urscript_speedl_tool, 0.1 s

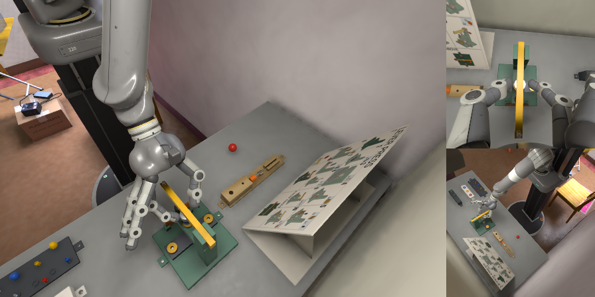R -89 486 239, 35 80 -48, -76 -6 -64, 30, tips 0 -28 176, 30 124 157, 0 25 178, -30 124 158. Camera 667, 0 76 64, 100 0 0

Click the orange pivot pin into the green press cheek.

speedl(in_tool([0.023, 0.001, -0.031, 0.00, 0.00, 0.00]), a=5)
rq_move(205)
set_thumb([0.000, 0.000, 0.000])
set_index([0.000, 0.000, 0.000])
set_middle([0.000, 0.000, 0.000])
set_ring([0.000, 0.000, 0.000])
